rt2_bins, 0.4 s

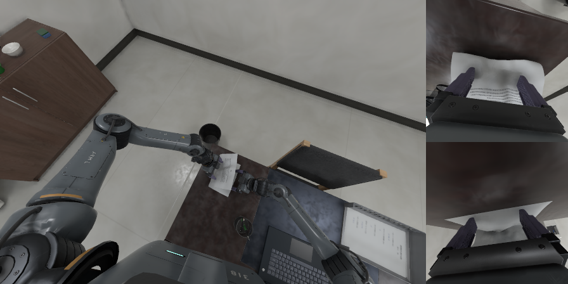R 344 -75 779, 13 69 -71, -98 18 0, 94. L 367 31 829, -6 -39 -92, 99 -15 0, 94. Base. Head 15 69. Camera 214 14 1656, 35 9 -93, 26 -97 0

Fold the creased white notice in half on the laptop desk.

0 128 128 128 128 128 128 0 127 111 140 128 128 137 1 128 128 128 128 128
